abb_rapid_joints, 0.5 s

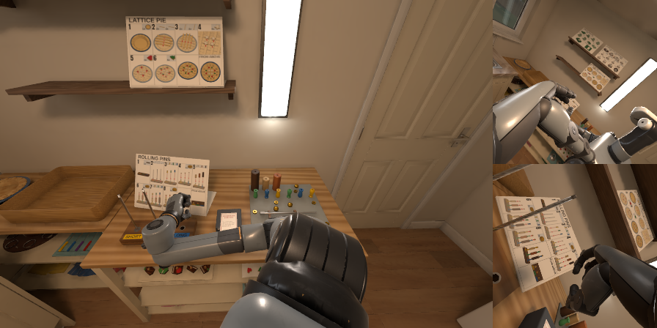R joints 11 41 -35 100 -31 -98 67, 534 -406 218, -1 -68 -74, 71 -53 47, 10, tips 17 28 107, 26 65 109, 6 44 75, -13 40 66. L joints 16 59 68 114 -38 102 -105, 169 294 734, -27 -93 -24, -96 28 -1, 96, tips 17 13 122, 29 -106 123, 6 -107 125, -18 -107 121. Torso joints 770. Base. Head -62 34. Camera 92 -78 764, 39 -73 -56, -88 -47 0
T_ROB_R: MoveAbsJ [11.2,41.3,-34.7,100.1,-31.0,-98.0,67.1], vmax, fine, tool0;
T_ROB_R: g_MoveTo 9.8;
T_ROB_R: Set_thumb [17.5,28.1,107.0];
T_ROB_R: Set_index [25.6,65.0,108.7];
T_ROB_R: Set_middle [5.6,43.9,74.8];
T_ROB_R: Set_ring [-13.1,40.2,66.2];
T_ROB_L: MoveAbsJ [16.1,59.5,67.9,114.2,-38.4,102.0,-104.9], vmax, fine, tool0;
T_ROB_L: g_MoveTo 96.0;
T_ROB_L: Set_thumb [16.9,12.7,121.9];
T_ROB_L: Set_index [29.1,-106.0,123.5];
T_ROB_L: Set_middle [5.6,-106.9,124.6];
T_ROB_L: Set_ring [-18.0,-107.0,121.0];
Set_torso [769.9];
Set_base [0.0,0.0,0.0];
Set_head [-62.0,34.0];

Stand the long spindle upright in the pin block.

T_ROB_R: MoveAbsJ [-8.6,46.0,-12.5,113.6,-18.2,-91.9,73.8], vmax, fine, tool0;
T_ROB_R: g_MoveTo 10.1;
T_ROB_R: Set_thumb [17.5,27.9,107.0];
T_ROB_R: Set_index [25.9,65.0,108.7];
T_ROB_R: Set_middle [5.6,43.9,75.2];
T_ROB_R: Set_ring [-13.3,40.2,66.3];
T_ROB_L: Set_thumb [16.8,12.6,122.0];
Set_head [-61.9,34.0];
